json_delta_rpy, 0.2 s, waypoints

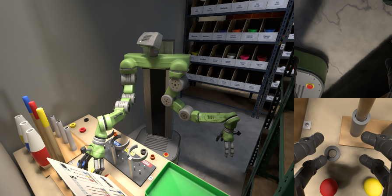R 770 -117 713, 61 -12 -78, -20 -98 0, 49, tips 18 -33 147, 18 32 146, -18 32 146, -18 -32 146. L 187 560 513, 0 0 -100, 94 33 0, 126, tips 18 74 147, 18 -74 147, -18 -74 147, -18 74 147. Base. Camera 1102 324 1341, -84 -31 -45, -32 94 -5

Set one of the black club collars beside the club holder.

{"right": {"position": {"x": 18.5, "y": 25.5, "z": -52.1}, "rotation": {"roll": 1.7, "pitch": 6.3, "yaw": -3.3}, "thumb": {"thumb_x": 0.0, "thumb_y": -0.2, "thumb_z": 0.0}, "index": {"index_x": 0.0, "index_y": 1.0, "index_z": -0.1}, "middle": {"middle_x": 0.0, "middle_y": 1.0, "middle_z": -0.1}, "ring": {"ring_x": 0.0, "ring_y": -1.0, "ring_z": -0.1}}, "left": {"position": {"x": 0.1, "y": 0.1, "z": -0.4}}, "base": {"forward": -0.5, "left": 0.4, "turn_left": 0.0}}
